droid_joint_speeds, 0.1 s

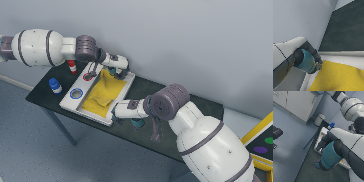R joints 118 60 -70 125 111 -70 -30, 556 -120 133, 1 0 -100, -6 100 0, 37, tips 21 29 153, 30 87 154, 6 87 154. L joints 125 44 -90 106 72 -51 19, 797 48 50, 10 0 -99, -68 73 -7, 0, tips 21 -51 153, 30 -65 155, 6 -65 154. Torso joints 275. Base. Camera 314 -240 777, 51 20 -84, 43 -90 4

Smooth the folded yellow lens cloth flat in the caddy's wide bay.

[0.00, -0.01, 0.00, 0.00, 0.00, 0.00, 0.01, 0.69, 0.000, 0.000, 0.000, 0.000, 0.000, 0.000, 0.000, 0.000, 0.000, 0.00, 0.01, 0.00, 0.00, 0.00, 0.00, -0.01, 1.00, 0.000, 0.000, 0.000, 0.000, 0.000, 0.000, 0.000, 0.000, 0.000, 0.000, 0.000, 0.000, 0.00]
